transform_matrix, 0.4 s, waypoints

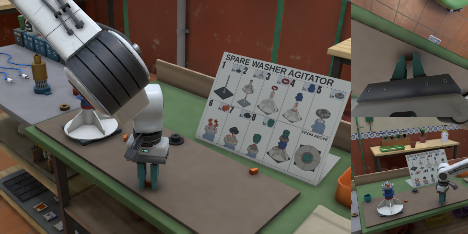R 588 -144 29, 0 0 -100, -57 82 0, 20. Base. Camera 39 -763 635, 64 62 -46, 69 -72 1
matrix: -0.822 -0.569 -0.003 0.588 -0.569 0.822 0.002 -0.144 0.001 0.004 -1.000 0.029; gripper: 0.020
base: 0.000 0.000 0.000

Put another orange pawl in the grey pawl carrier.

matrix: -0.822 -0.570 -0.002 0.589 -0.570 0.822 0.003 -0.143 0.000 0.004 -1.000 0.040; gripper: 0.000
base: -0.001 0.000 0.000
